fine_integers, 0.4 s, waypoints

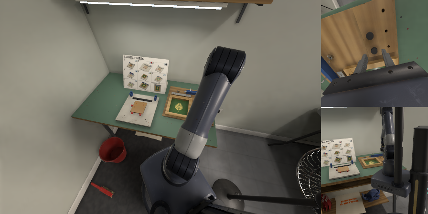R 327 -363 66, 0 -1 -100, -79 62 0, 43. Base. Camera 8 119 729, 56 -27 -79, -44 -90 0
32666,-36345,6563,13740,-28191,97,4329,0,0,0

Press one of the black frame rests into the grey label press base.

32666,-36345,6563,13793,-28243,136,3761,6,-34,0
